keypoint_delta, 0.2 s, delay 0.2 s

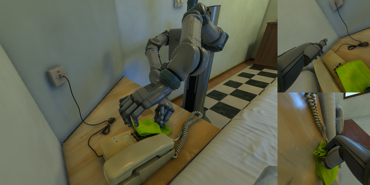R 50 383 398, -48 75 -45, 57 -12 -81, 6, tips 15 35 121, 21 58 122, 3 54 125, -12 48 120, -28 90 104. L -22 263 302, -24 97 -6, 91 24 35, 0, tips 65 -96 80, 23 -88 110, 5 -92 116, -14 -87 111, -33 -77 96. Camera 404, -5 49 87, 100 9 0

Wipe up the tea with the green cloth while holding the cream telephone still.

R500498501503499496497500505t507542474i498477490m503480490r500499500l500504499 L500501500499500499499500499t499500500i500500500m500500500r500500500
